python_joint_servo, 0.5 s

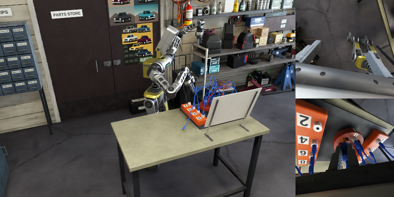R joints 65 35 -63 129 57 -103 89, 403 -89 198, 41 10 -91, 12 98 17, 14. L joints -4 134 34 83 135 -115 19, 326 359 522, 0 0 -100, 0 -100 0, 110. Torso joints 478. Base. Camera 898 -2093 1151, -39 80 -45, 91 42 -4
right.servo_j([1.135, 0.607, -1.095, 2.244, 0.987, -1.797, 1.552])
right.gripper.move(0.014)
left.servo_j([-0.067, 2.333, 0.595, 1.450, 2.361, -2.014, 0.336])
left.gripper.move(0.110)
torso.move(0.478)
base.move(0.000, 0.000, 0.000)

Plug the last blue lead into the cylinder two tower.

right.servo_j([1.288, 0.467, -1.397, 2.026, 0.708, -1.762, 1.588])
right.gripper.move(0.000)
left.servo_j([-0.069, 2.337, 0.597, 1.445, 2.363, -2.016, 0.335])
torso.move(0.477)
